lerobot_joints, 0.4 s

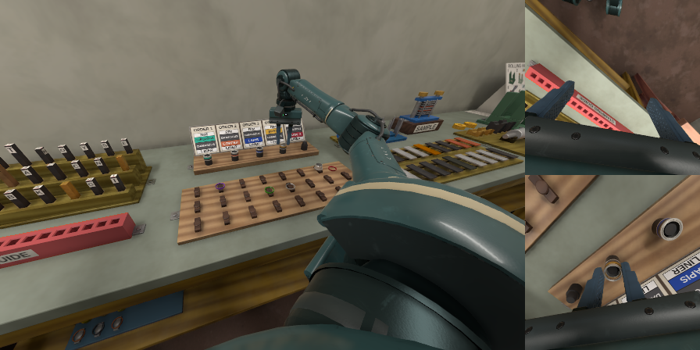R joints 89 69 -68 60 -101 108 -135, 455 -585 51, 0 0 -100, 83 56 0, 27. L joints 142 37 -116 91 129 -98 47, 427 196 207, 0 0 -100, 0 100 0, 110. Torso joints 334. Base. Head -48 35. Camera 89 -65 333, 55 -60 -57, -74 -67 0
{"right_j1.pos": 89.2, "right_j2.pos": 69.2, "right_j3.pos": -67.7, "right_j4.pos": 60.0, "right_j5.pos": -101.2, "right_j6.pos": 108.3, "right_j7.pos": -135.3, "right_grip.pos": 25, "left_j1.pos": 141.9, "left_j2.pos": 37.3, "left_j3.pos": -116.1, "left_j4.pos": 91.3, "left_j5.pos": 129.4, "left_j6.pos": -98.1, "left_j7.pos": 47.5, "left_grip.pos": 100, "t1.pos": 333.8, "forward.pos": 0.0, "left.pos": 0.0, "turn_left.pos": 0.0, "pan.pos": -47.6, "tilt.pos": 35.0}

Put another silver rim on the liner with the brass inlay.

{"right_j1.pos": 88.4, "right_j2.pos": 69.3, "right_j3.pos": -67.8, "right_j4.pos": 60.1, "right_j5.pos": -100.9, "right_j6.pos": 107.4, "right_j7.pos": -135.3, "right_grip.pos": 30, "left_j1.pos": 141.9, "left_j2.pos": 37.3, "left_j3.pos": -116.1, "left_j4.pos": 91.4, "left_j5.pos": 129.4, "left_j6.pos": -98.1, "left_j7.pos": 47.5, "left_grip.pos": 100, "t1.pos": 333.8, "forward.pos": 0.1, "left.pos": 0.1, "turn_left.pos": 0.0, "pan.pos": -47.5, "tilt.pos": 35.0}
